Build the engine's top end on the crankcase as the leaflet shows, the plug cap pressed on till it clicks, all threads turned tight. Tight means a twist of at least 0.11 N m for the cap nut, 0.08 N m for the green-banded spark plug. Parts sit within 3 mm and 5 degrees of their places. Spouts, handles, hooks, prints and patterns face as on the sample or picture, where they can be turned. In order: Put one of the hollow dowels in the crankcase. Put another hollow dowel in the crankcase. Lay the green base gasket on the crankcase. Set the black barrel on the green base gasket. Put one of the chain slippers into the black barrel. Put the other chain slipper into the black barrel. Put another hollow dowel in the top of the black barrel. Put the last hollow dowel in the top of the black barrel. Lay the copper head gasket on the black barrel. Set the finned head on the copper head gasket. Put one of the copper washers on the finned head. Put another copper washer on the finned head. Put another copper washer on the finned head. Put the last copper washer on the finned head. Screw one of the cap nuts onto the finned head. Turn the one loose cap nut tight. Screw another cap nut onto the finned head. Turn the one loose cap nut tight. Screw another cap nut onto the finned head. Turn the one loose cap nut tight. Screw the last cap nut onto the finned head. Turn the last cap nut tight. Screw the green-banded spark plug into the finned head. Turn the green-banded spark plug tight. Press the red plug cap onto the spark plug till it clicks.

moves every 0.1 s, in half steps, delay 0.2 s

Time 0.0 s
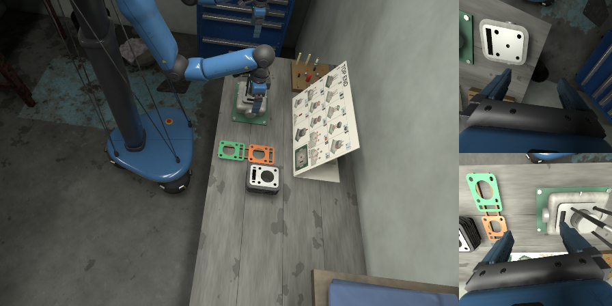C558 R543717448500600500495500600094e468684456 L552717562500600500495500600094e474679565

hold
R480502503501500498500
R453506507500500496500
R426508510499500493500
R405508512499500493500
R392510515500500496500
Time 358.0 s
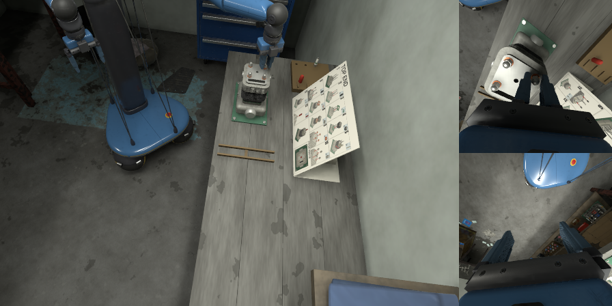C558 R379709480506599492579500561094e330661550 L556704486500600499592500539022e493652536

L500500500500386500500
L500500500499386502500
L500500500499386502500
L500498500500386500500
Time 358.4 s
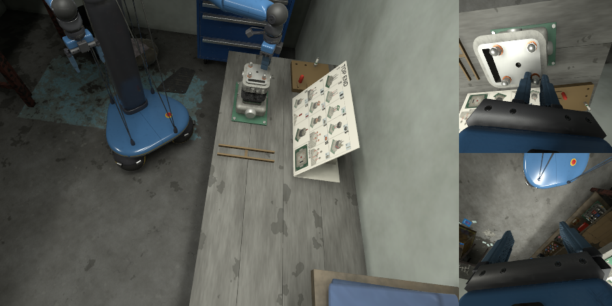C558 R379709480506599492579500561094e330661550 L556704486500600500529500596022e493651536

L500498500500386500500
L499500502500386500500
L499500502500384500500
L500500500500384500500
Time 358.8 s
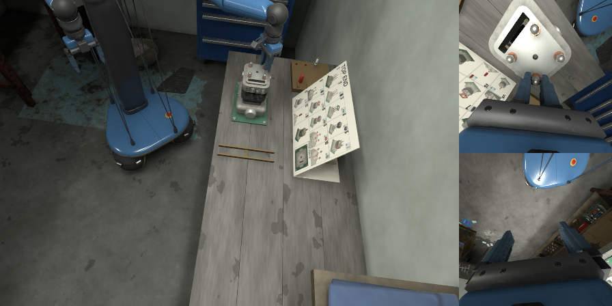C558 R379709480506599492579500561094e330661550 L556704486500600500446500584022e493651536

L500500500500386500500
L500498500500394500478
L500498500500434500500
L500500500500476500500
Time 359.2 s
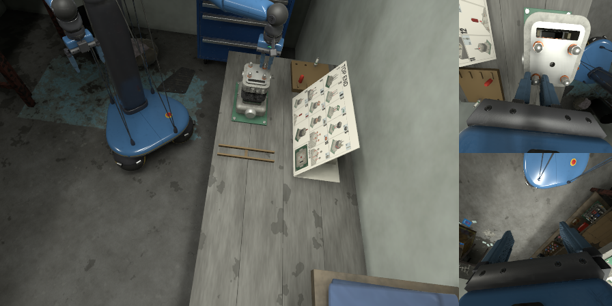C558 R379709480506599492579500561094e330661550 L556704486500600500401500513022e493651536

hold
hold
hold
L500498500500510500500
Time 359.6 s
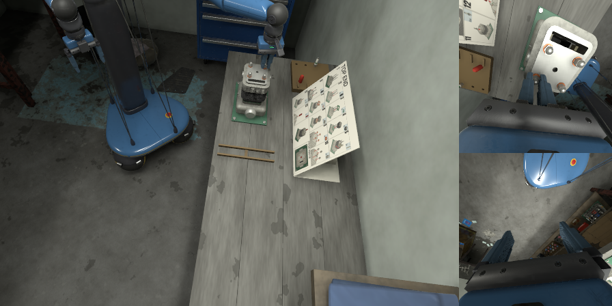C558 R379709480506599492579500561094e330661550 L556704486500600500400500493013e493651535

L500500500500550500500
L500500500498592499500
L500500500498610499500
L500500500500614500500
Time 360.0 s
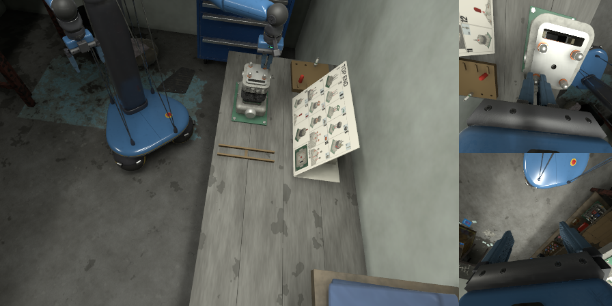C558 R379709480506599492579500561094e330661550 L556704486500600500402500519013e493651536

L500500500500614500500
L500500500500614500500
L500500500500614500500
L500500500500616500500
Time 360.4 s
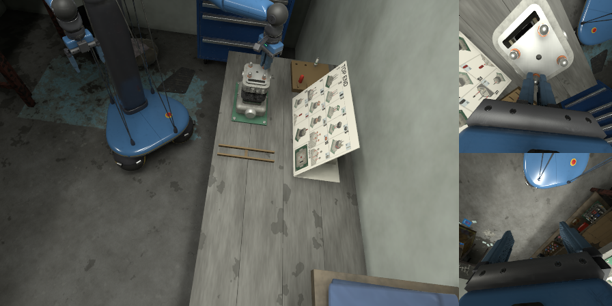C558 R379709480506599492579500561094e330661550 L556704486500600500450500587013e493651536

L500500500501616498500
L499500502501614498500
L499500502500614500500
L499500502500614500500
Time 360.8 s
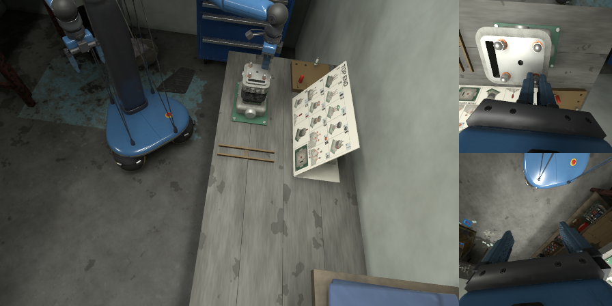C558 R379709480506599492579500561094e330661550 L556704486500600500535500594013e493651536

L499500502500614500500
L499500502500614500500
L499500502501616498500
L499500502501616498500
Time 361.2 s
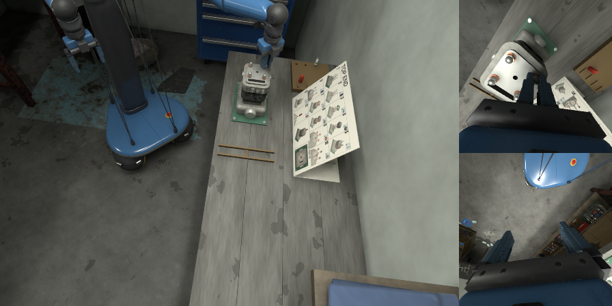C558 R379709480506599492579500561094e330661550 L556704486500600500594500534013e493651536

L499500502500614500500
L499500502500614500500
L500500500500614500500
L500500500500614500500
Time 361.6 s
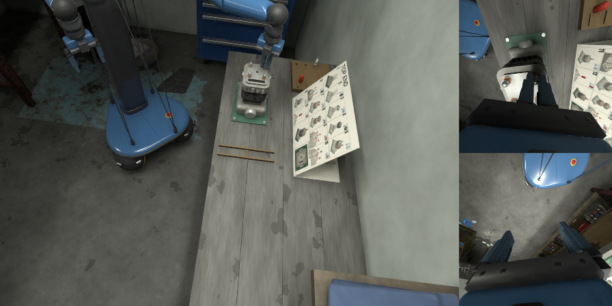C558 R379709480506599492579500561094e330661550 L556705486500600500586500449013e493651536

L502500501498614499500
L502500501498616499500
L502500501499616497500
L500498500499606497510
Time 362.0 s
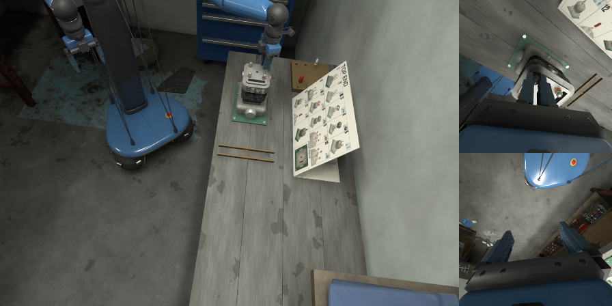C558 R379709480506599492579500561094e330661550 L556705486499600500517500401013e493651535

L500498500500566500509
L500498500500524500500
hold
hold
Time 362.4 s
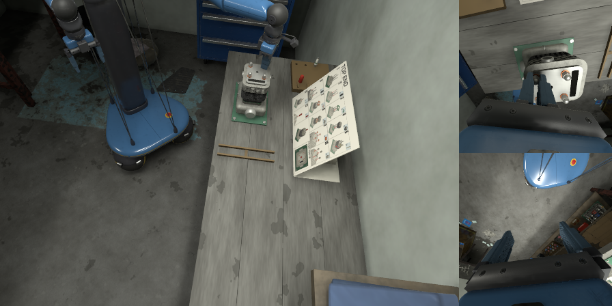C558 R379709480506599492579500561094e330661550 L556705486500600500456500410017e493651536

hold
hold
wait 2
L500500500500452500500
L500500500500402500500
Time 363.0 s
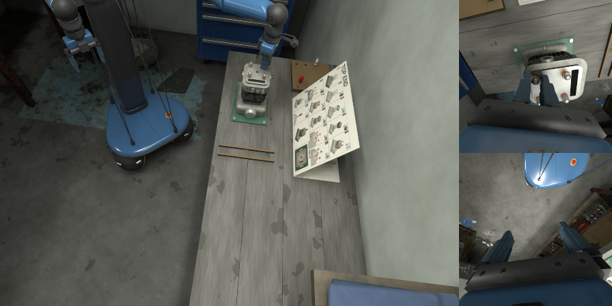C558 R379709480506599492579500561094e330661550 L556704486500600500456500410022e493651536

L500498500500386500500
L500498500500386500500
L500500500500386500500
L500500500500386500500
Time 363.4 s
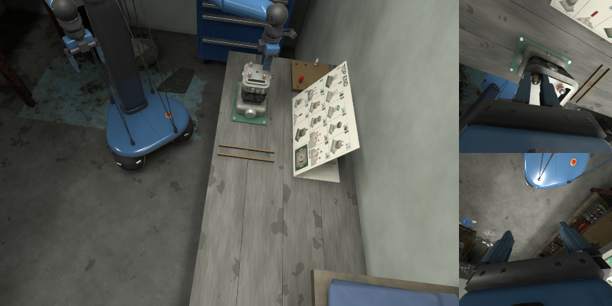C558 R379709480506599492579500561094e330661550 L556704486500600500523500403022e493651536

L499500502500386500500
L499500502500386500500
L500500500500386500500
L500498500500384500500
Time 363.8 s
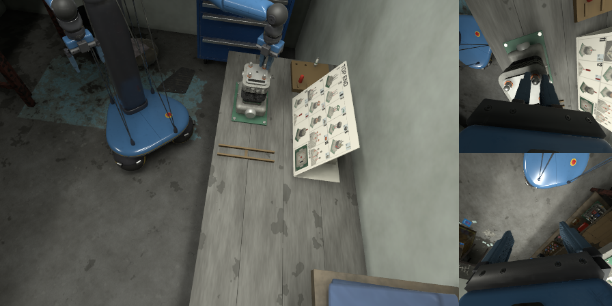C558 R379709480506599492579500561094e330661550 L556705486500600500589500454022e493651536

L500498500499384502500
L500500500499386502500
L500500500500386500500
L500500500500386500500
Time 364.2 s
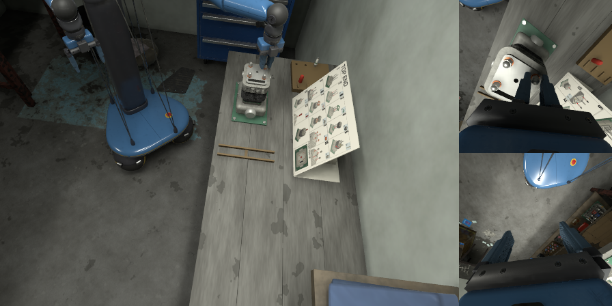C558 R379709480506599492579500561094e330661550 L556704486500600500592500539022e493651536

L500500500500386500500
L500500500500384500500
L500498500500386500500
L499500502500386500500
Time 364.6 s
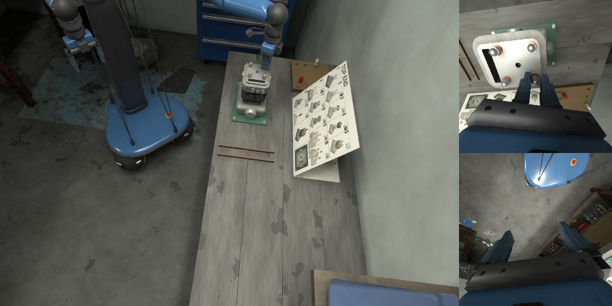C558 R379709480506599492579500561094e330661550 L556705486500600500529500596022e493651536

L500500500500386500500
L500500500500384500500
L500498500500386500500
L499498502500386500500
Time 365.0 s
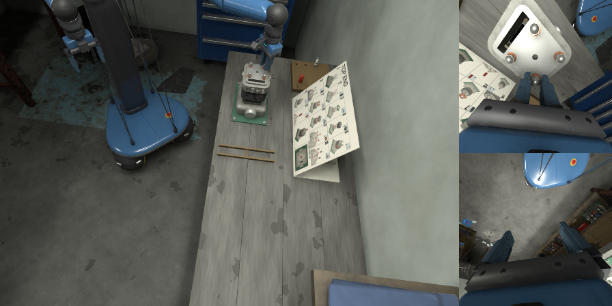C558 R379709480506599492579500561094e330661550 L556705486500600500445500584022e493651536

L500500500498386499500
L500500500498394499478
L500500500500434500500
L500498500500476500500
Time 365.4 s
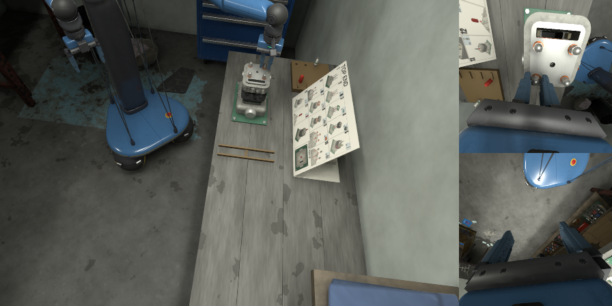C558 R379709480506599492579500561094e330661550 L556705486500600500401500513022e493651536

hold
L500498500
hold
L500498500500510500500
L500498500500550500500
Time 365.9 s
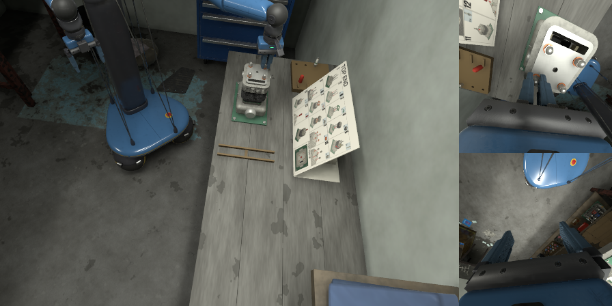C558 R379709480506599492579500561094e330661550 L556705486500600500400500493013e493652536

L500498500500592500500
L500498500500610500500
L500498500500614500500
L500498500500614500500
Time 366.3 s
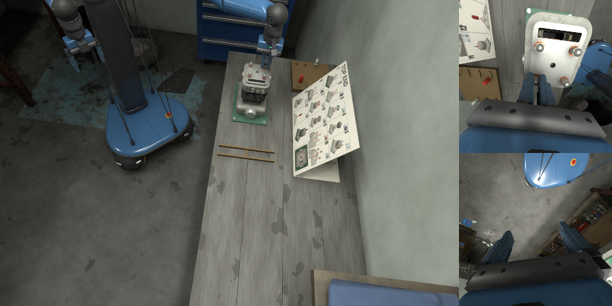C558 R379709480506599492579500561094e330661550 L556705486500600500404500529013e493651536

L500498500500614500500
L500498500500614500500
L500498500500614500500
L500498500500616500500
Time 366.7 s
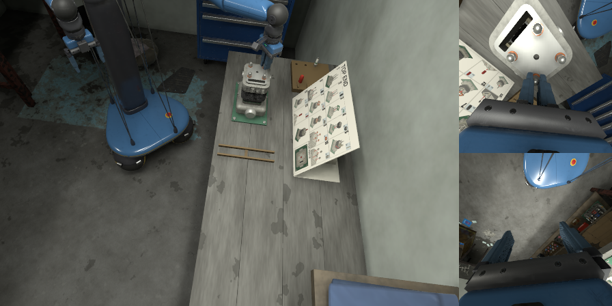C558 R379709480506599492579500561094e330661550 L556705486500600500460500592013e493651536

L499498502500616500500
L499498502500614500500
L499498502498614499500
L499498502498614499500
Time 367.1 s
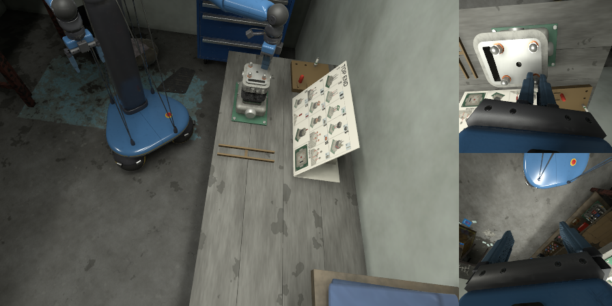C558 R379709480506599492579500561094e330661550 L556705486500600500545500589013e493651535

L499498502501614498500
L499498502501614498500
L499498502500616500500
L499498502500616500500
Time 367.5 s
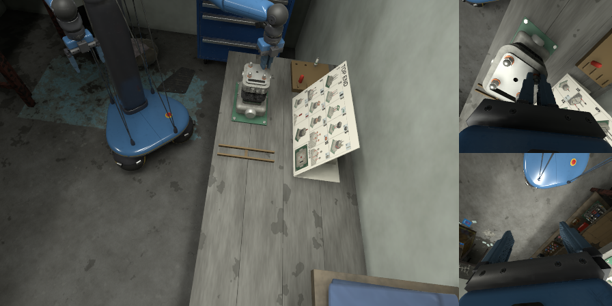C558 R379709480506599492579500561094e330661550 L556705486500600500597500523013e493651536

L499498502500614500500
L501498503500614500500
L501498503500614500500
L502498501498614499500
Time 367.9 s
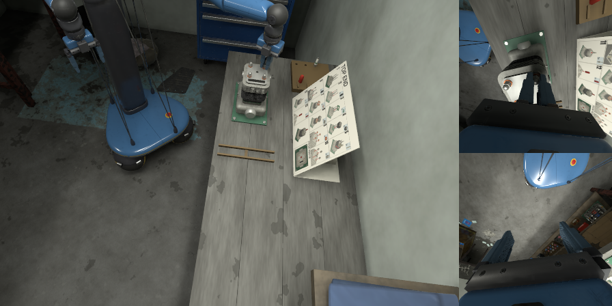C558 R379709480506599492579500561094e330661550 L556705486500600500580500440013e493651536

L502498501498614499500
L502498501499616497500
L502498501499608497510
L502498501500566500509
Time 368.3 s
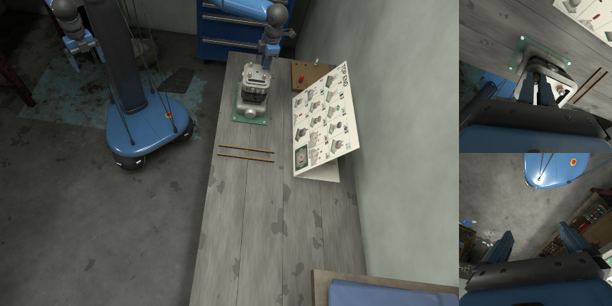C558 R379709480506599492579500561094e330661550 L556705486499600500506500400013e493651536

L502498501500522500500
hold
hold
L498500499
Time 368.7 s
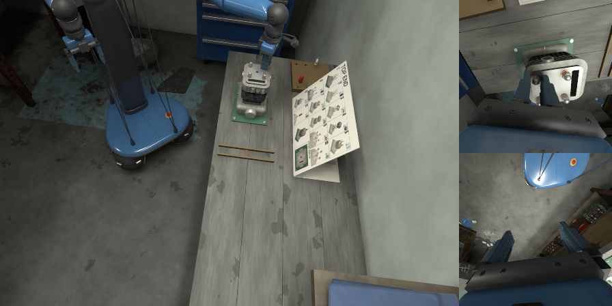C558 R379709480506599492579500561094e330661550 L556705486500600500456500410023e493651536

hold
hold
hold
hold
hold
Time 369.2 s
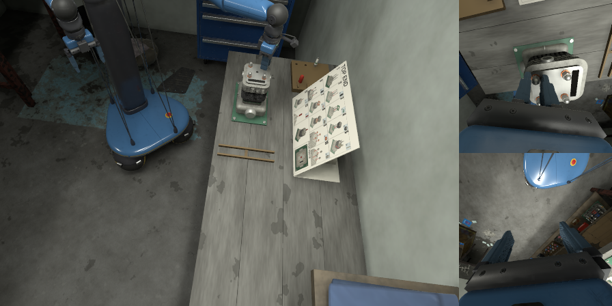C558 R379709480506599492579500561094e330661550 L556705486500600500456500410022e493651536

L500500500500452500500
L500500500500404500500
L500498500500388500500
L500498500500386500500
L500500500500384500500
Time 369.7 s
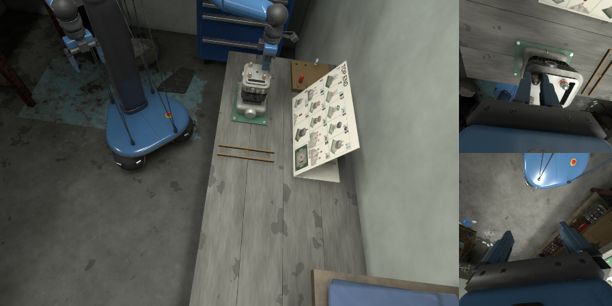C558 R379709480506599492579500561094e330661550 L556705486500600500501500400022e493651536

L500500500500384500500
L499500502500386500500
L499500502500386500500
L500500500499386502500
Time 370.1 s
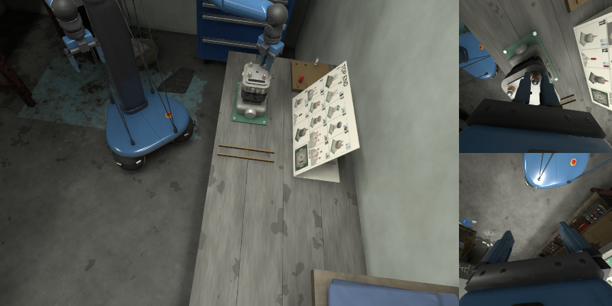C558 R379709480506599492579500561094e330661550 L556705486500600500577500437022e493651536

L500498500499386502500
L500498500500386500500
L500500500500386500500
L500500500500386500500
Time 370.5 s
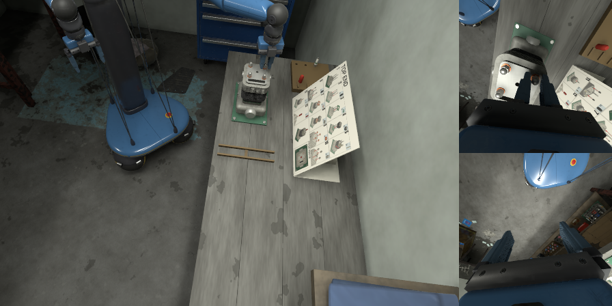C558 R379709480506599492579500561094e330661550 L556705486500600500598500518022e493651536

L500498500500384500500
L500498500500384500500
L500500500499386502500
L500500500499386502500
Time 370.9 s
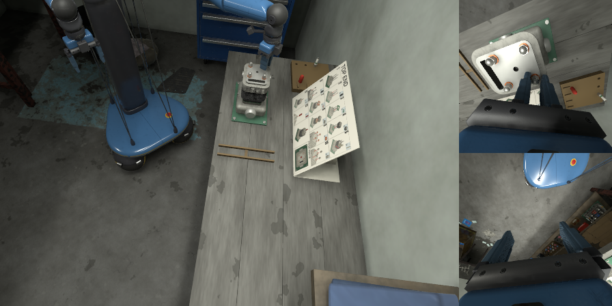C558 R379709480506599492579500561094e330661550 L556705486500600500549500587022e493651536

L500500500500386500500
L500500500500386500500
L498500499500386500500
L499498502500386500500
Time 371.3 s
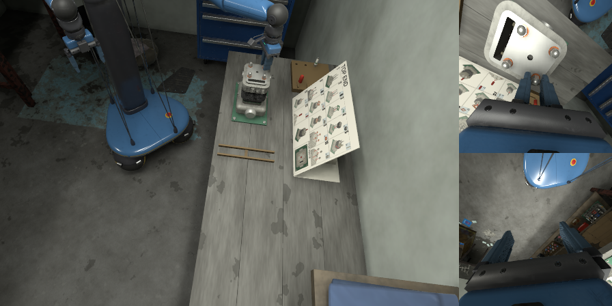C558 R379709480506599492579500561094e330661550 L556705486500600500465500594022e493651536

L499498502500384500500
L500500500500384500500
L500500500500394500478
L500500500500434500500
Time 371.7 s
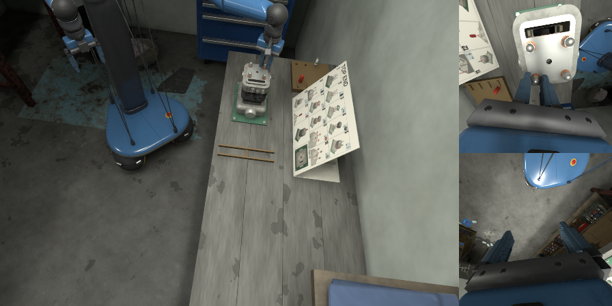C558 R379709480506599492579500561094e330661550 L556705486500600500406500533022e493651536

hold
hold
L500498500
hold
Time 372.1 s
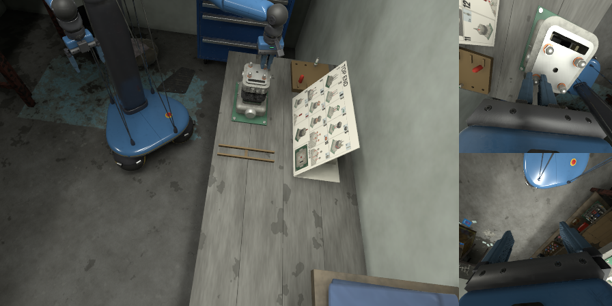C558 R379709480506599492579500561094e330661550 L556705486500600500400500493014e493651536

L500498500500508500500
L500498500500548500500
L500498500500592500500
L500498500500610500500
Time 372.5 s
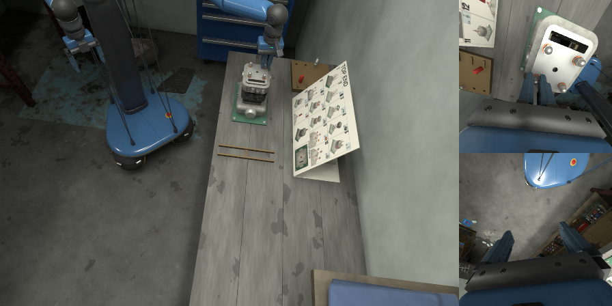C558 R379709480506599492579500561094e330661550 L556705486500600500400500501013e493651536

L500498500500614500500
L500498500500614500500
L500498500500614500500
L500498500500614500500
